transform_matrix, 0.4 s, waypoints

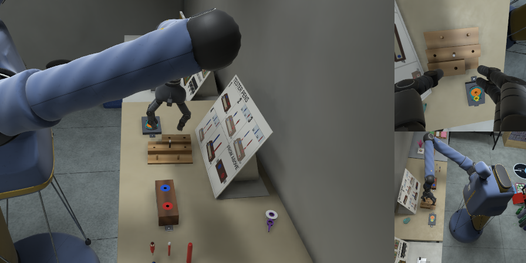R 588 -25 112, -5 7 -100, -91 41 8, 75, tips 0 -49 177, 15 47 178, -15 48 178. Base. Camera 254 -1064 797, 34 77 -55, 93 -36 7
matrix: -0.414 -0.909 -0.051 0.588 -0.909 0.410 0.072 -0.025 -0.045 0.076 -0.996 0.112; gripper: 0.075; thumb: 0.000 -0.049 0.177; index: 0.015 0.047 0.178; middle: -0.015 0.048 0.178
base: 0.000 0.000 0.000

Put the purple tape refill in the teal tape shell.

matrix: -0.564 -0.823 -0.060 0.597 -0.823 0.556 0.116 -0.172 -0.062 0.115 -0.991 0.113; gripper: 0.074; index: 0.015 0.048 0.178
